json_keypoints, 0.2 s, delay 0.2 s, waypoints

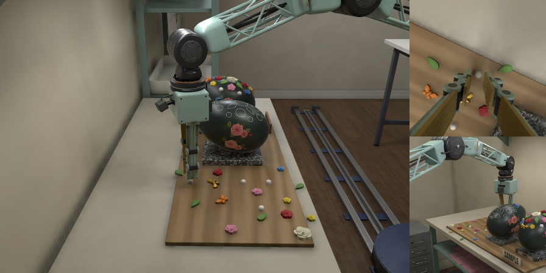R 1043 365 923, 0 0 -100, 30 -95 0, 26. Base. Camera 965 1257 1446, 4 -90 -43, -100 -4 -1
{"arm": {"points": [1043.1, 365.0, 1042.9, 1036.2, 386.5, 922.9, 1050.0, 343.1, 922.9]}, "base": [0.0, 0.0, 0.000]}

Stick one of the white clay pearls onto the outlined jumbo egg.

{"arm": {"points": [1043.8, 362.6, 1023.6, 1036.8, 385.5, 903.8, 1050.8, 342.2, 903.4]}}
